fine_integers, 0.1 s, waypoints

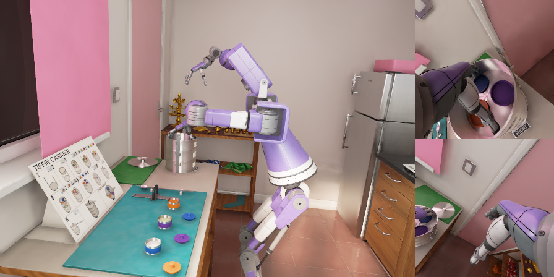R 464 -370 480, 0 0 -100, 100 0 0, 96, tips 15 -12 123, 21 106 124, 4 106 125, -13 107 122. L 494 -129 160, -6 4 -100, -99 15 6, 96, tips 14 22 116, 20 -126 111, 4 -120 112, -12 -125 108. Base. Camera 197 1581 623, 9 -97 -24, -99 -10 6
46408,-37001,47968,22196,22206,20,9600,1494,-1204,12306,2111,10565,12424,395,10633,12532,-1255,10668,12163,49367,-12905,15978,20325,-23673,-993,9600,1422,2224,11636,1993,-12627,11066,366,-11983,11206,-1243,-12519,10751,0,0,0

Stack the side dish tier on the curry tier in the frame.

46370,-36924,47981,22209,22212,6,9600,1492,-1200,12307,2112,10562,12425,393,10631,12533,-1256,10666,12164,49267,-12944,15917,20296,-23684,-1034,9600,1228,2039,11926,1632,-11314,12047,468,-6067,9900,-1184,-6970,10484,-6,25,-3
